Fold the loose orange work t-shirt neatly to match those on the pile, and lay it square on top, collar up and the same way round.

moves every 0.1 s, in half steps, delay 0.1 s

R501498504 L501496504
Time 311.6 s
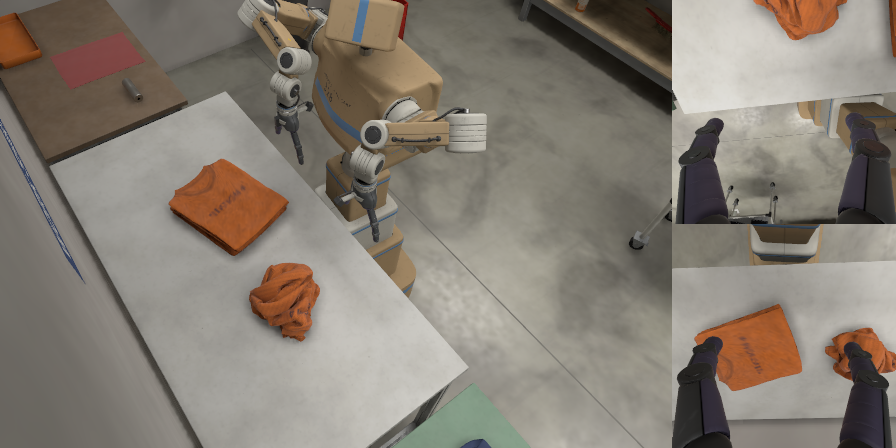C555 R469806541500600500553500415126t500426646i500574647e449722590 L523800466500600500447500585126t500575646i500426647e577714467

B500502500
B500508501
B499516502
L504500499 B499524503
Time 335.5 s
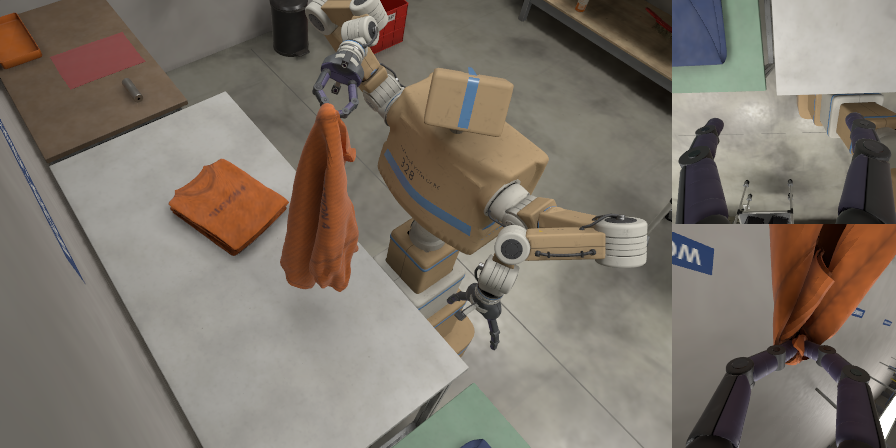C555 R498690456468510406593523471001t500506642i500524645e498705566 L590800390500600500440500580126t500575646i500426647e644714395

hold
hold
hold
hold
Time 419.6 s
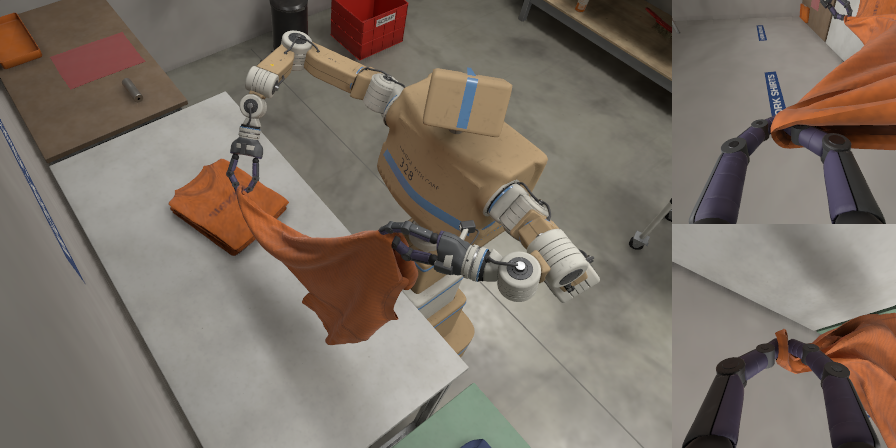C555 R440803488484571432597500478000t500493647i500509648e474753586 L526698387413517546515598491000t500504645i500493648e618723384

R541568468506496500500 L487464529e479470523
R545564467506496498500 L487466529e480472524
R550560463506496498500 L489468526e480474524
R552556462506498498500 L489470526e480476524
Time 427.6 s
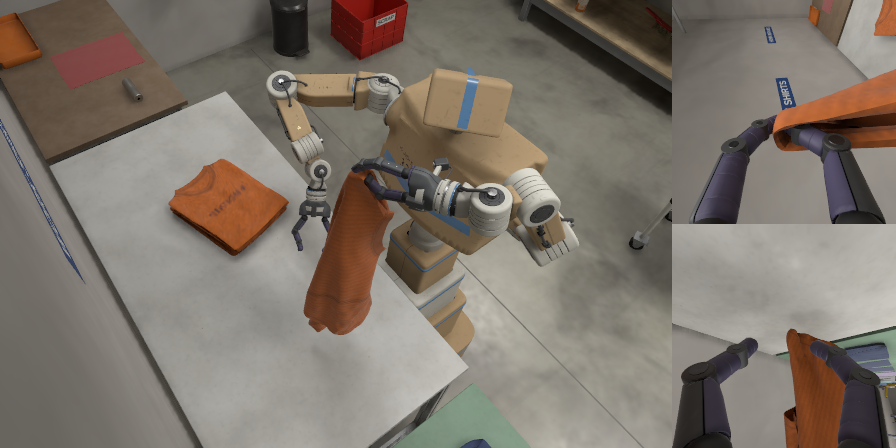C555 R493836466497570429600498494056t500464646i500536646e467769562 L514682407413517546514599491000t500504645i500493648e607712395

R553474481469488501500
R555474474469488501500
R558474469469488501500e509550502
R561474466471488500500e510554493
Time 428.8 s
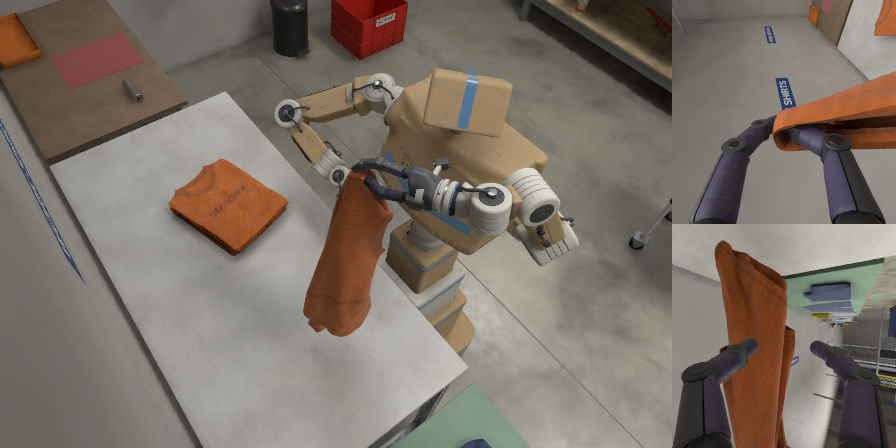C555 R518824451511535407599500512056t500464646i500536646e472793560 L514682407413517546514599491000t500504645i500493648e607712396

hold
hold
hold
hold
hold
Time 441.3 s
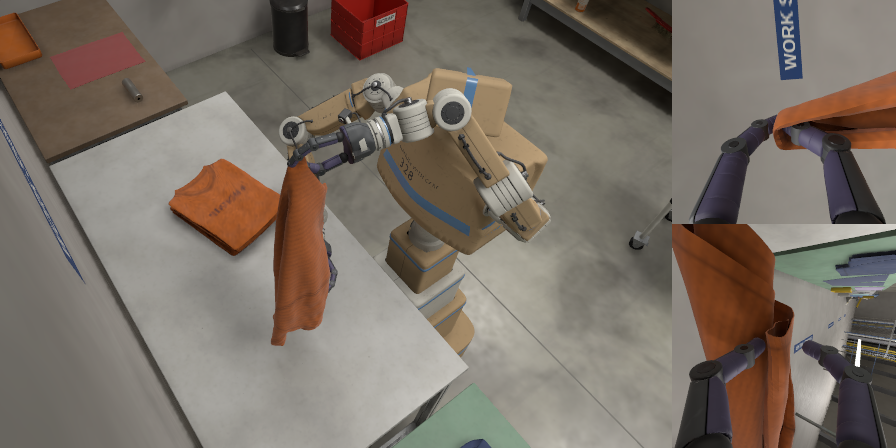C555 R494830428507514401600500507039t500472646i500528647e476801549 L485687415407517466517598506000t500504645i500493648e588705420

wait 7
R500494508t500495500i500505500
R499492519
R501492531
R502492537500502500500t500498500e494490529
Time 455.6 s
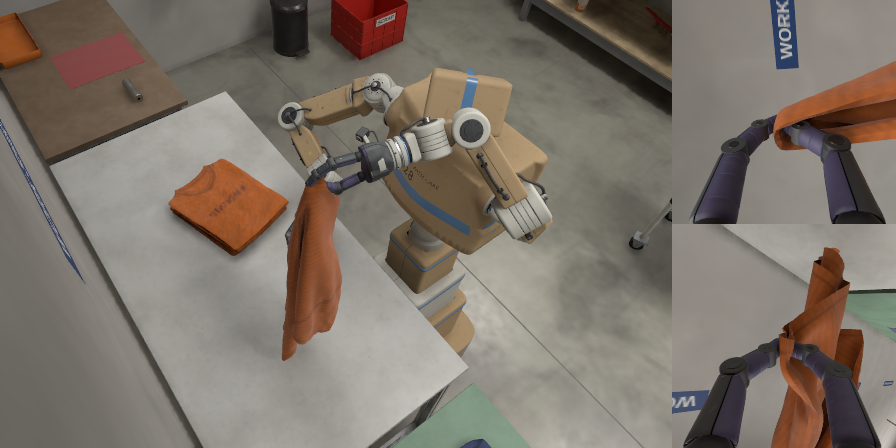C555 R475817453459533415590531469000t500495648i500507644e473794564 L495692406407517466516599506000t500504645i500493648e597708406

R474458547522494512500 L526510480e524504476
R473458545522494512500 L526510480
R469458544525494514500 L525510478
R470456542527494513500 L527510478
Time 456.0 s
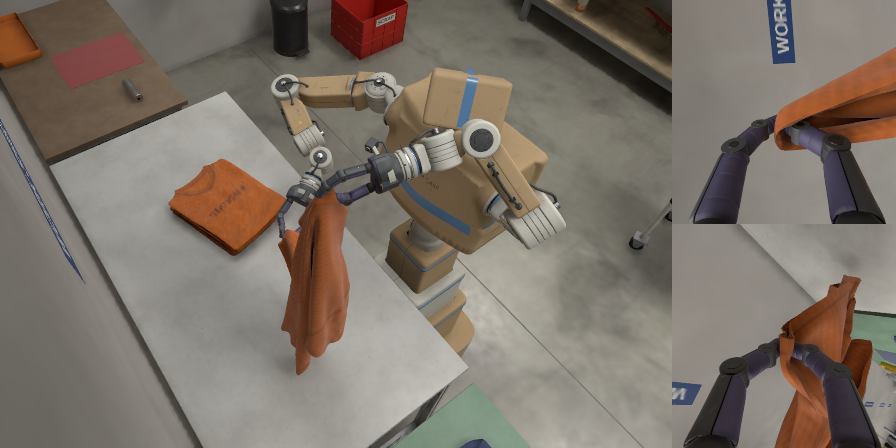C555 R469808462459541419587545479000t500495648i500507644e468774571 L499694401407517466516599505000t500504645i500493648e602709401

R470454540527494513500 L527510480e524510481
R472450539525494514500 L526512480e529504484
R474446539525494514500 L526512482499498498500
R475442536523494514500 L526512482501498498500
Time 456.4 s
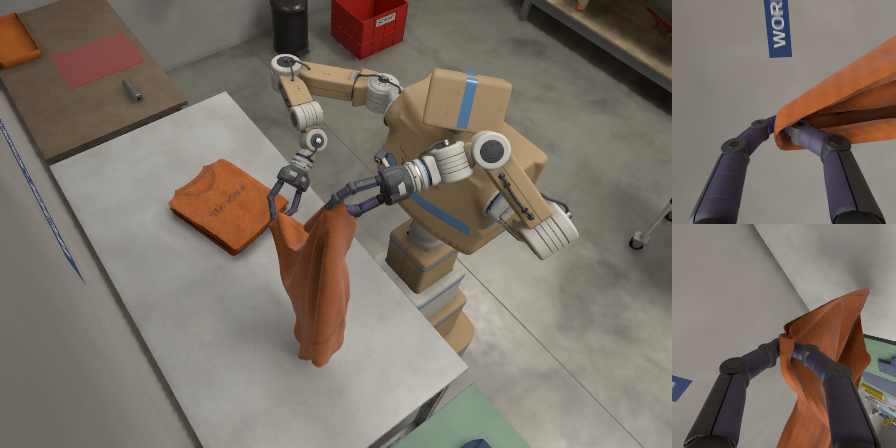C555 R462797472457550425581558492000t500495648i500507644e469759574 L505698397408518465517598505000t500504645i500493648e608710397

R474442532523492514500 L526514480501498498500
R475440528521492515500 L524514481501498496500
R476440526519492515500 L524512481
R478440525519492515500 L524512483499498496500e523504492
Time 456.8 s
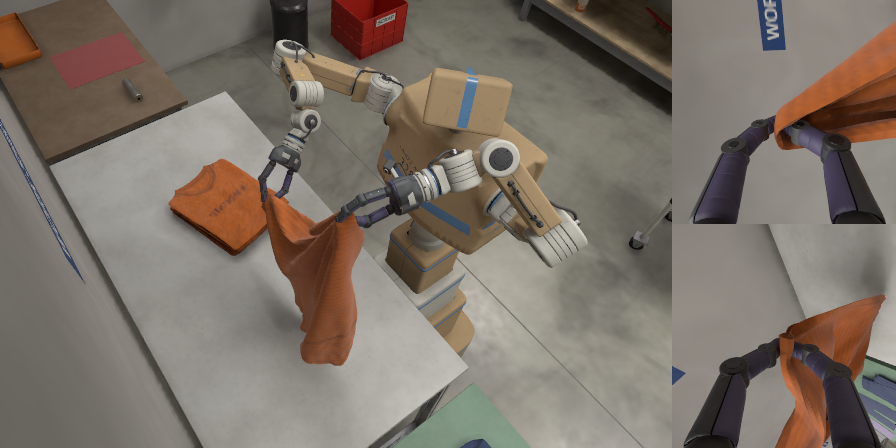C555 R457786477456555429575566504000t500495648i500507644e471750577 L509701393409520465519598506000t500504645i500493648e612712394

R479438523518492513500 L525512485e526500497
R479434523516492514500 L523512485501498498500e521502494
R481438520516494512500e513456502 L521512486501498498500
R480434518516494514500e519446501 L520514484501496496500
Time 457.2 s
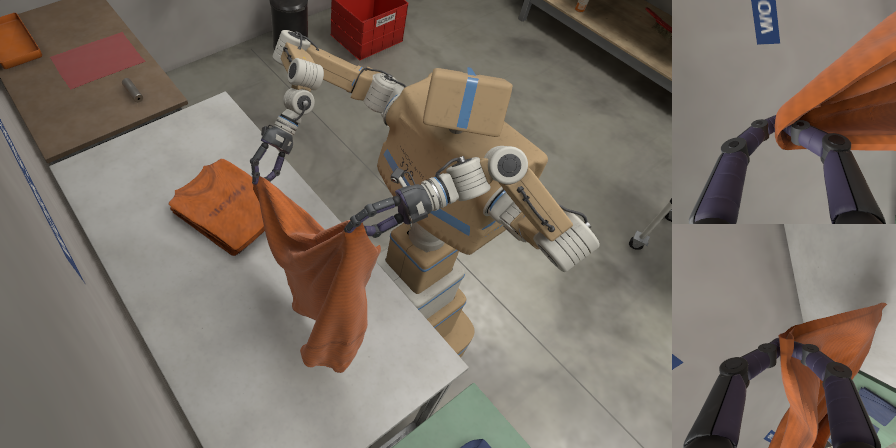C555 R452774482454559434568571517000t500495648i500507644e473743579 L513704389409521463520598506000t500504645i500493648e617713392

R482436516516492514500e523444500 L521514486
R482434516516492514500e525444499 L521512486
R481432514514494513500e526444497 L521512488499498498500
R480432512514494513500e529444494 L521514488501498496500
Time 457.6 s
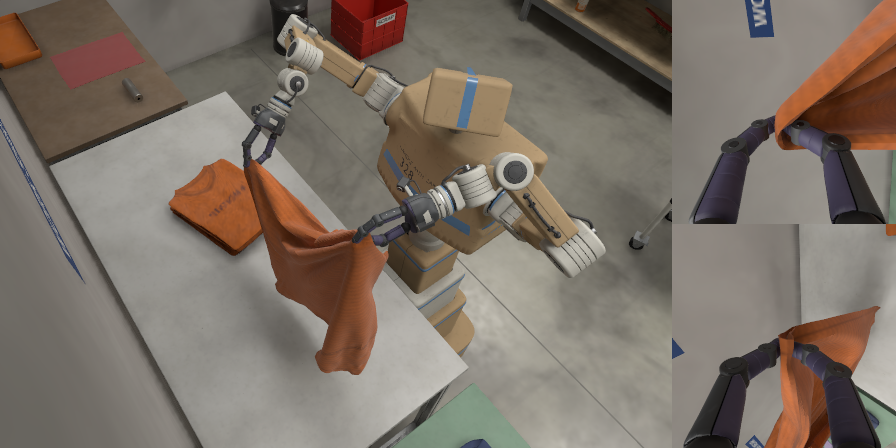C555 R447759486452562439559575530000t500495648i500507644e479731580 L517708386411523462522597507000t500503645i500493648e620715390

R482432511514494513500e530446489 L520514488501498496500
R484432511514494513500e531448485 L520514488
R486434510514494513500e531450483 L518512489499498498500e517506495
R488444508512496511500e526460482 L516508491e516500499
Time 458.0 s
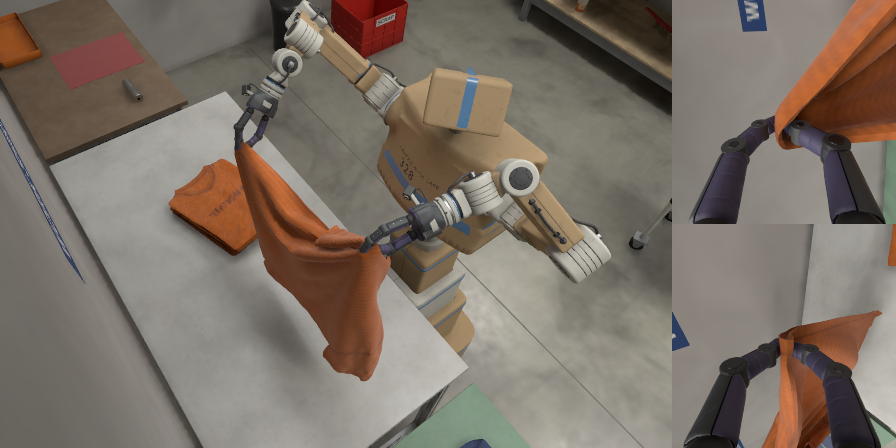C555 R443747488450564442552576540000t500495648i500507644e485720578 L520711383411525461524597507000t500503645i500493648e623717389

R493458506509496508500 L513504494499498498500e513500501
R497478503 L508502498e504500501
R499492502501500504500
hold
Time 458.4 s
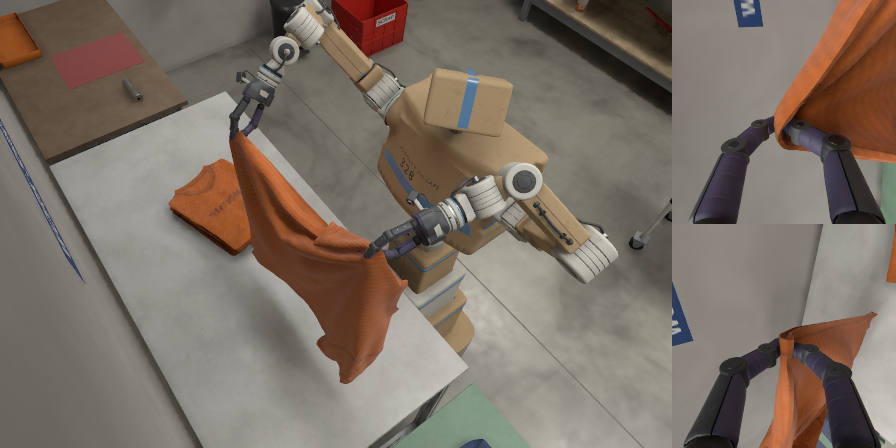C555 R442742488448564444548576544000t500495648i500507644e488717576 L521712382412526460525597507000t500503645i500493648e625716389

hold
hold
R504496501
hold
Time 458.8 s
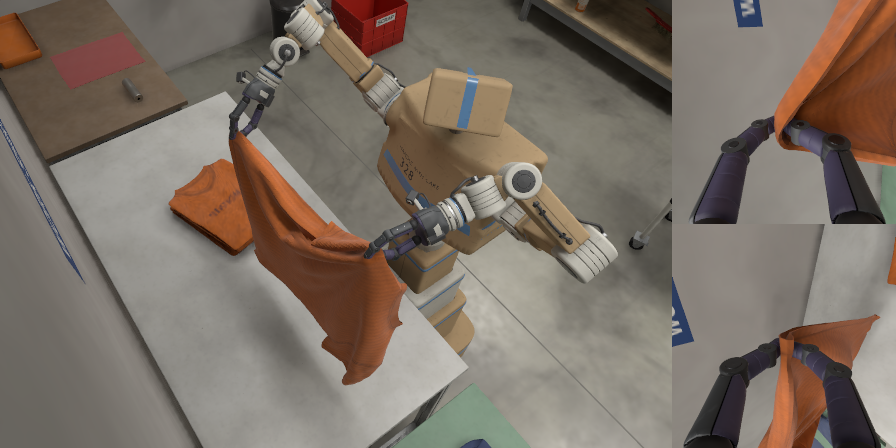C555 R442742488448564444548577543000t500495648i500507644e488717576 L521712382412526460525597507000t500503645i500493648e625716389

L501498502
L501498504
hold
L503496503
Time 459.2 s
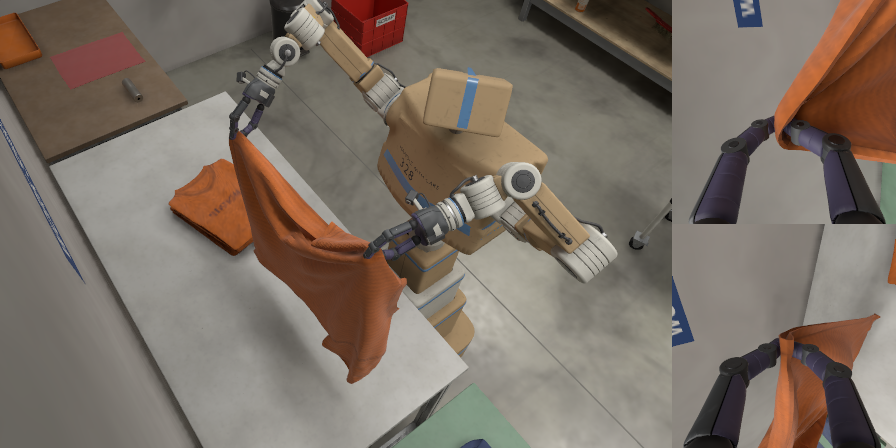C555 R442742488448564444548577543000t500495648i500507644e488717576 L521712382412526460525597507000t500503645i500493648e625716389

hold
hold
hold
hold
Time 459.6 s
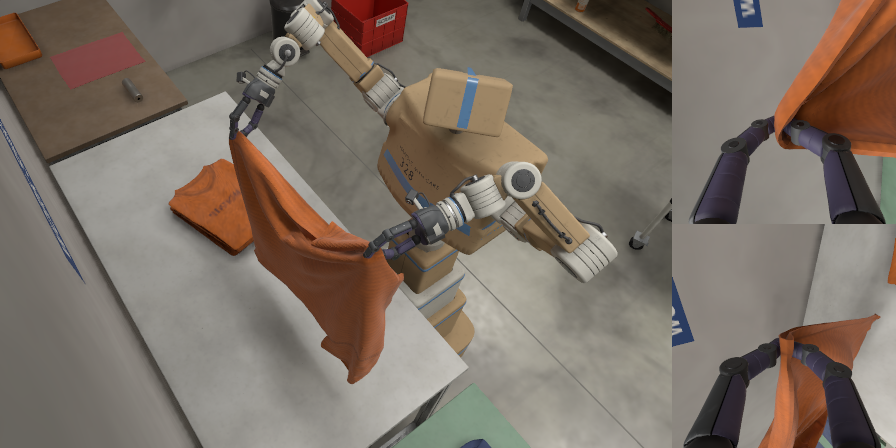C555 R442742488448564444548577543000t500495648i500507644e488717576 L521712383412526460525597507000t500503645i500493648e625716389

hold
hold
hold
hold
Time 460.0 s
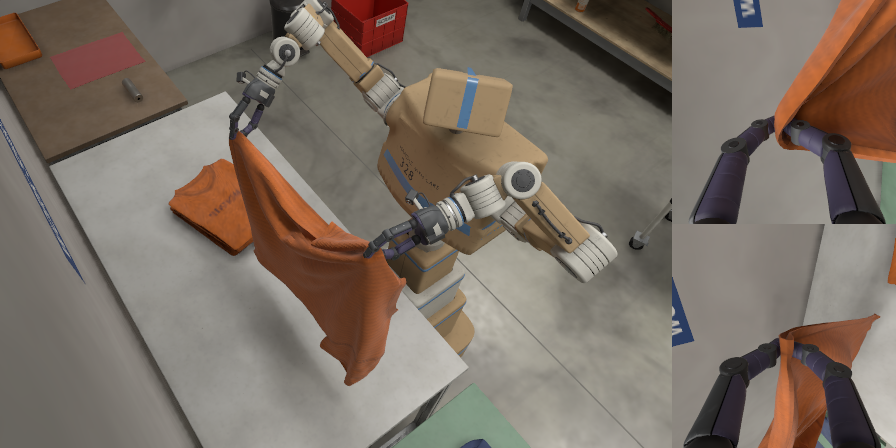C555 R442742488448564444548577543000t500495648i500507644e488717576 L521712383412526460525597507000t500503645i500493648e625716389

hold
hold
hold
hold
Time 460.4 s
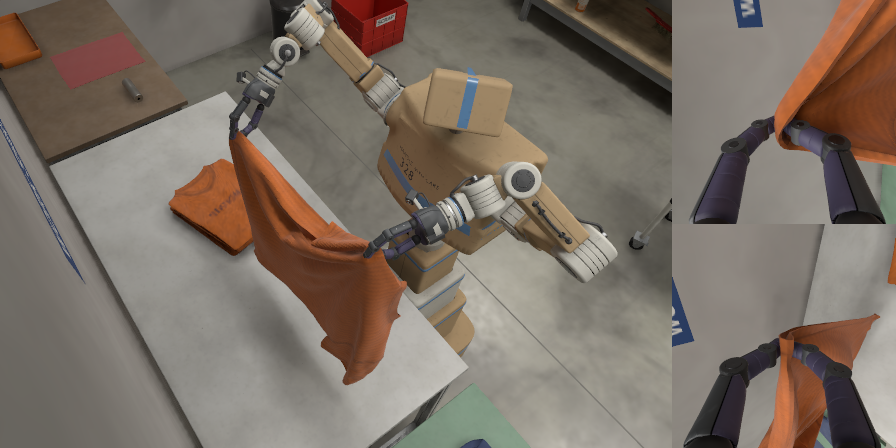C555 R442742488448564444548577543000t500495648i500507644e488717576 L521712383412526460525597507000t500503645i500493648e625716389

hold
hold
hold
hold
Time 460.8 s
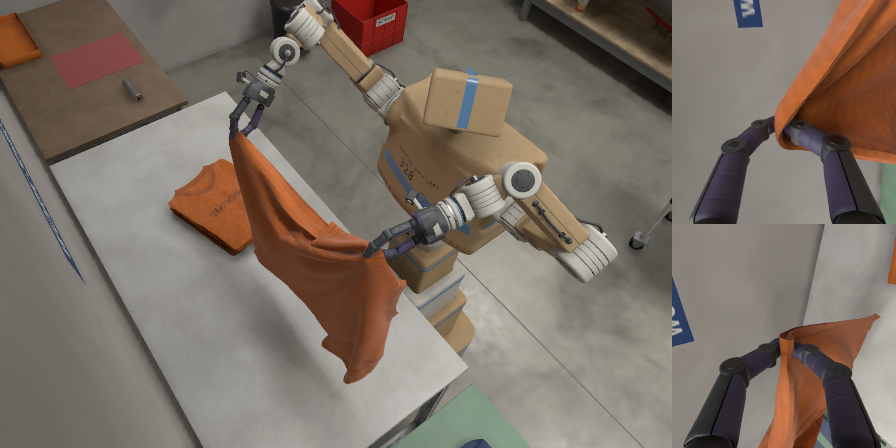C555 R442742488448564444548577543000t500495648i500507644e488717576 L521712383412526460525597507000t500503645i500493648e625716389

hold
hold
hold
hold
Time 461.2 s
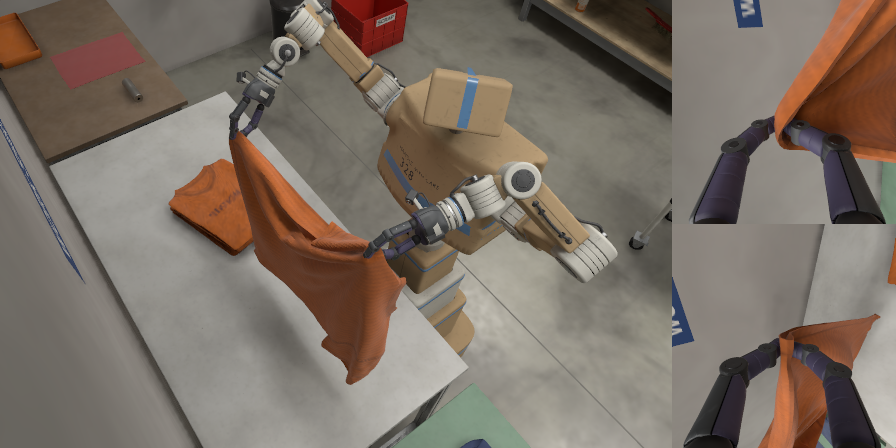C555 R442742488448564444548577543000t500495648i500507644e488717576 L521712383412526460525597507000t500503645i500493648e625716389

hold
hold
hold
hold
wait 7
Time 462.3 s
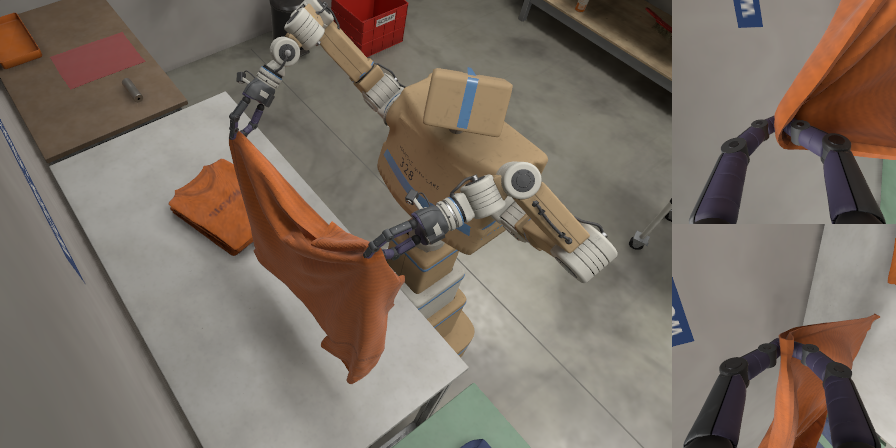C555 R442742488448564444548577543000t500495648i500507644e488717576 L521712383412526460525597507000t500503645i500493648e625716389

hold
hold
hold
R500494500 L504506493502502499500
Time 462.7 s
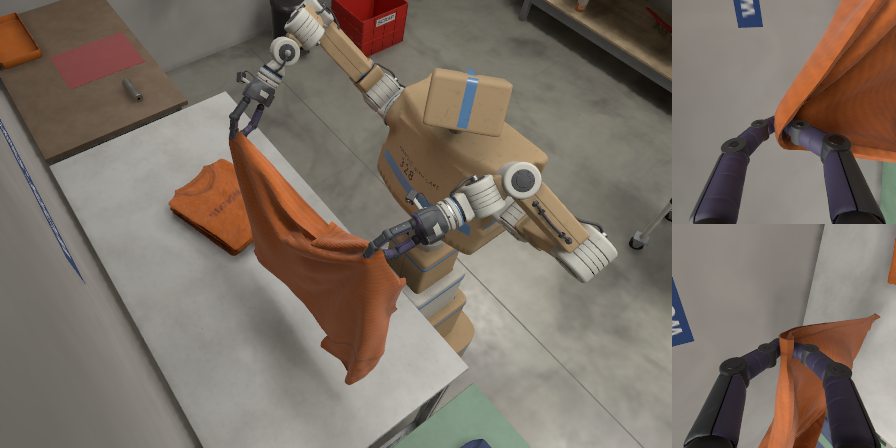C555 R442742488448564444548577543000t500495648i500507644e488717576 L521712383412526460525597507000t500503645i500493648e625716389

R497492497499500502500 L504516484502506499500
R495488489495502505500 L505526474504508499500
R494484487494502508500 L507534467505510496500
R492482488494502508500 L509538464505510496500
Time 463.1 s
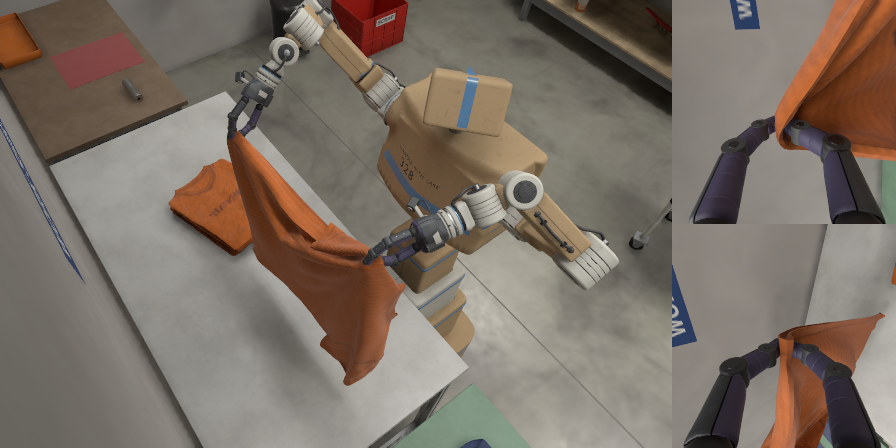C555 R440740487446562443546578541000t500495648i500507644e488716575 L521717379411528464526596508000t500503645i500493648e628722384

R490484488494500508500 L509540464505510496500
R490484488494502508500 L507540465505510496500
R490486488494502508500 L505538465505512496500
R490484488494502510500 L507538465504512499500
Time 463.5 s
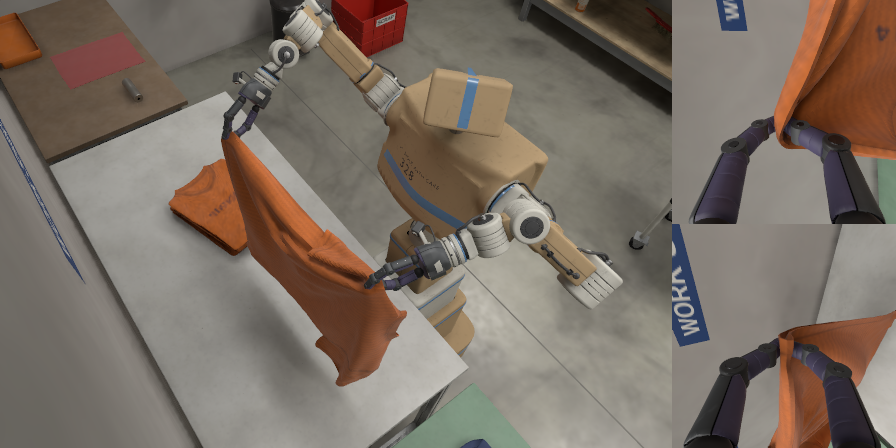C555 R437737483441556441542583537000t500495648i500507644e487716573 L522727370409532474530595510000t500503645i500493648e632731379

R490484488494502510500 L507536467504510499500
R493486491494500508500 L505530474503508497500
R495490495495500505500 L503520482503506497500
R498494501 L504508491
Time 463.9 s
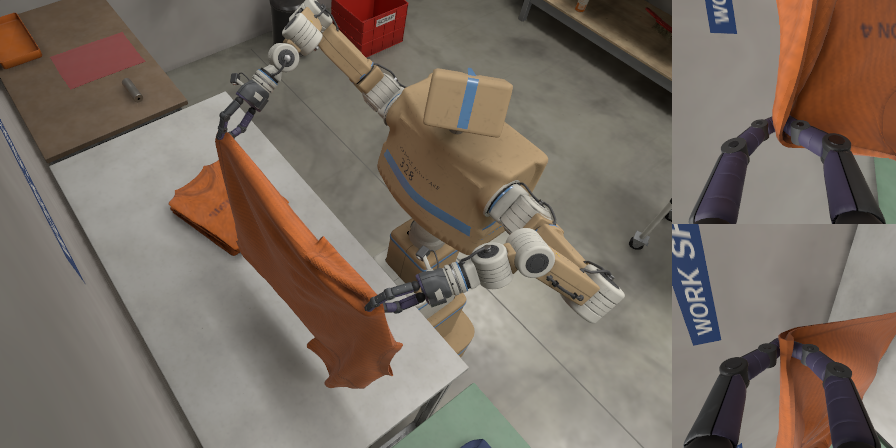C555 R436735480438551440538586534000t500495648i500507644e487717573 L523734364408534480532594511000t500503645i500493648e634737377

hold
hold
hold
hold
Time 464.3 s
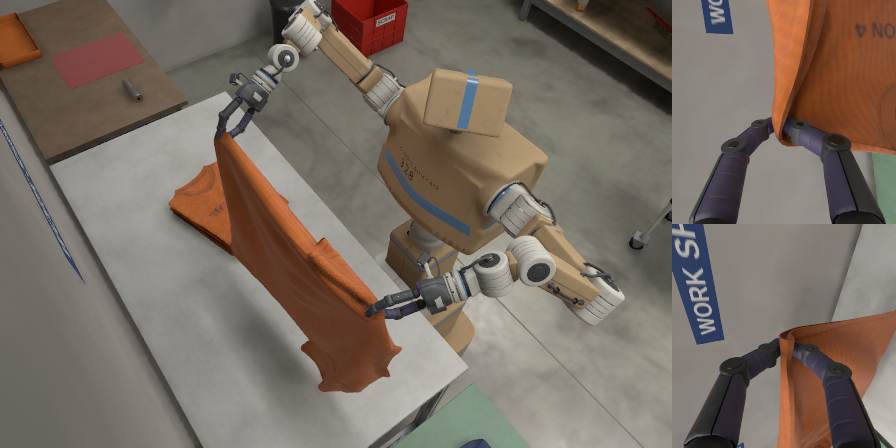C555 R435734480438550440537586534000t500495648i500507645e487717573 L523734363408534480533594511000t500503645i500493648e635737377

L501498504
hold
hold
hold
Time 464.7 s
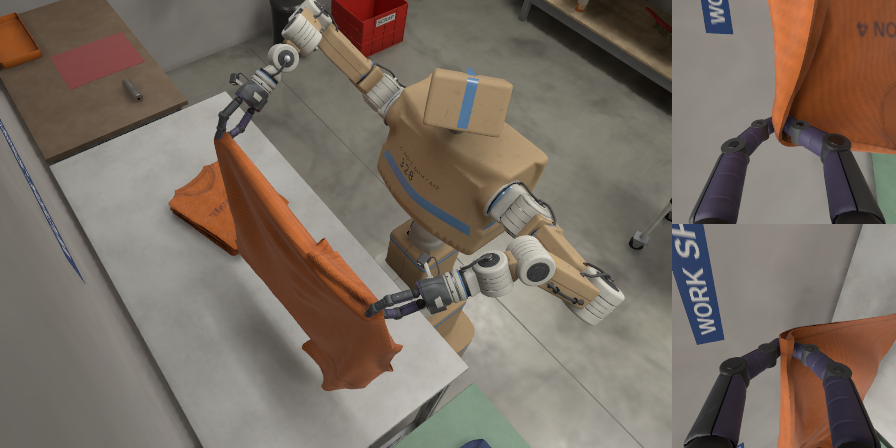C555 R435734480438550440537586534000t500495648i500507645e487717573 L523735363408534480533594511000t500503645i500493648e635738377

hold
hold
R500498506 L501496504
hold
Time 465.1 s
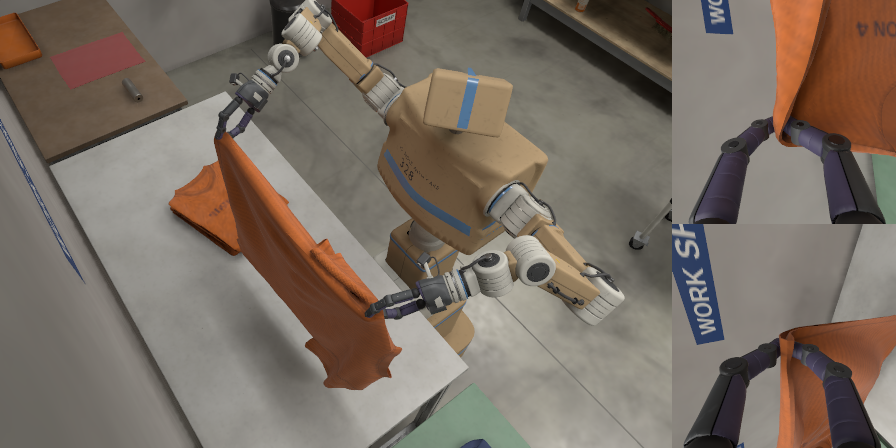C555 R435734480438550440537586534000t500495648i500507645e487717573 L523735363408534480533594511000t500503645i500493648e635737377

hold
L501496504
hold
hold
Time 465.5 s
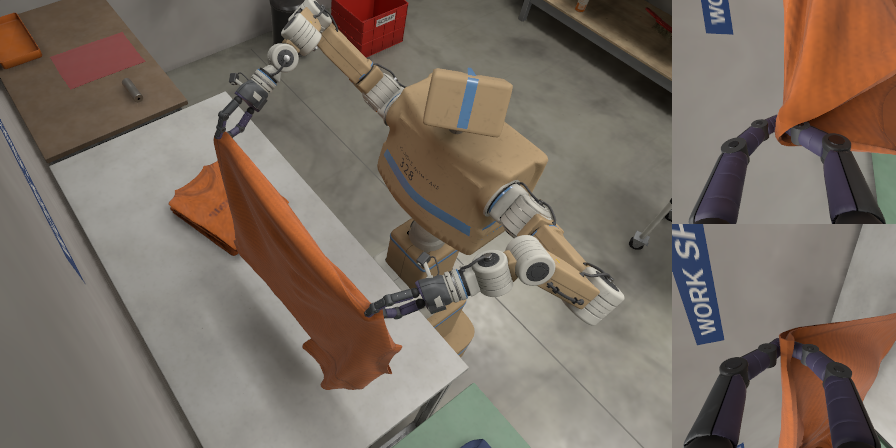C555 R435734481438550440537586534000t500495648i500507645e487717573 L523734363408534480533594511000t500503645i500493648e634737377

hold
hold
hold
hold
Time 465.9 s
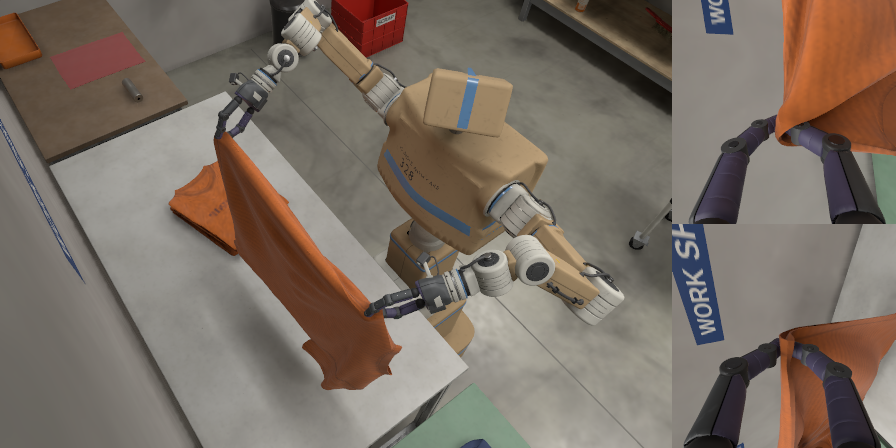C555 R435734481438550440537586534000t500495648i500507645e487717573 L523734363408534480533594511000t500503645i500493648e634737377

hold
hold
hold
hold
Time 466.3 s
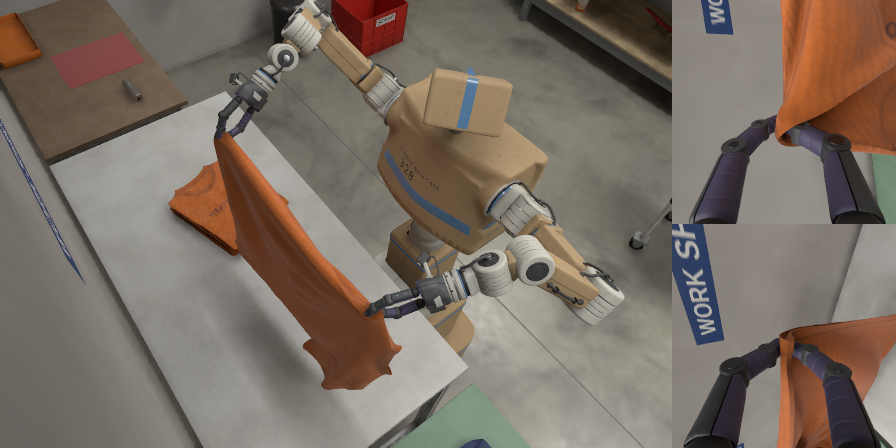C555 R435734481438550440537586534000t500495648i500507645e487717573 L523734363408534480533594511000t500503645i500493648e634737377

hold
hold
hold
hold
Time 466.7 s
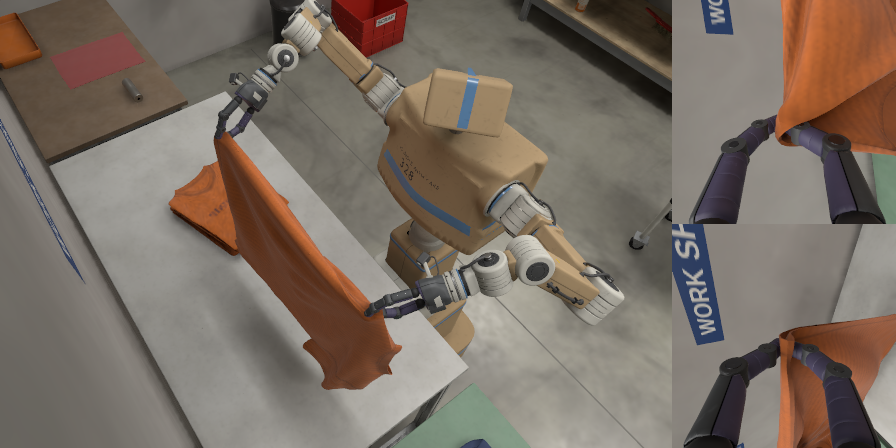C555 R435734481438550440537586534000t500495648i500507645e487717573 L523734363408534480533594511000t500503645i500493648e634737377

hold
hold
hold
hold
